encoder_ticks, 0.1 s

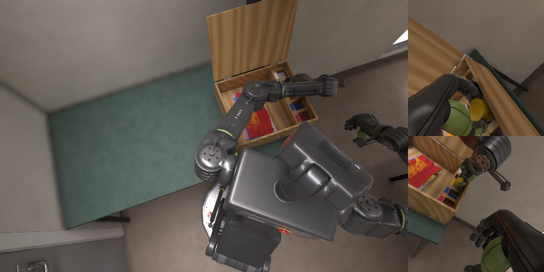R joints 64 80 -67 133 71 -57 25, 391 -250 213, 0 0 -100, 86 51 0, 38, tips 8 6 124, 21 62 125, 4 57 125, -12 58 122, -28 59 109. L joints 75 -8 -90 56 42 -99 93, 560 -21 119, -12 17 -98, -83 -56 1, 34, tips 15 -21 124, 24 -70 125, 7 -70 125, -10 -43 55, -22 -42 51. Torso joints 471. Base. Camera -123 153 1194, 30 14 -95, 33 -94 -3
2778,2962,1291,3556,2851,1398,2332,38,8,6,124,21,62,125,4,57,125,-12,58,122,-28,59,109,2907,1958,1029,2681,2522,918,3109,34,15,-21,124,24,-70,125,7,-70,125,-10,-43,55,-22,-42,51,471,0,0,2048

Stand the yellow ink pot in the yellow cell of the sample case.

2778,2962,1291,3556,2851,1397,2332,38,9,7,124,21,62,125,4,57,125,-12,58,122,-28,59,109,2901,1958,1027,2676,2518,924,3110,19,16,-36,121,23,-63,123,6,-62,122,-10,-44,55,-21,-41,51,471,0,0,2048
